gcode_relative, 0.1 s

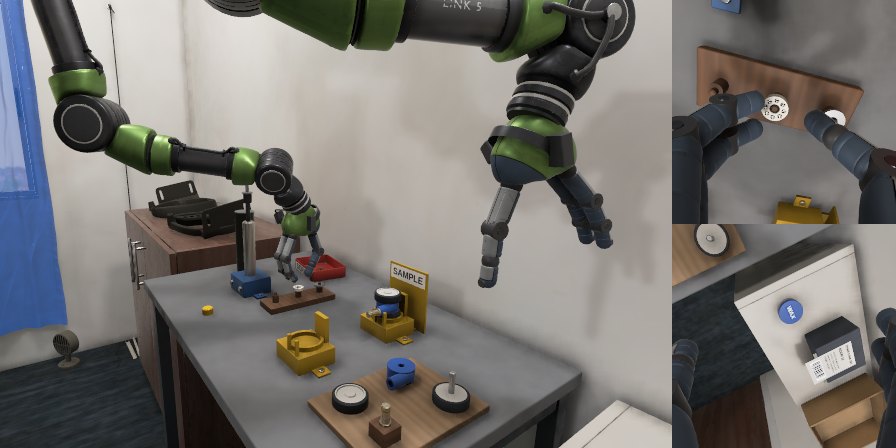R 705 -327 240, 24 -3 -97, 97 1 24, 126, tips 0 -75 146, 12 74 147, -12 74 147. L 533 171 68, -4 -2 -100, 90 42 -4, 30, tips 0 24 145, 12 -23 147, -12 -23 147. Base. Camera 354 -679 366, 29 93 -21, 96 -29 1

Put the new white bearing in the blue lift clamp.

T2 G91 G1 X0.0 Y0.0 Z0.0 A0.0 B0.0 C0.0 S29.2
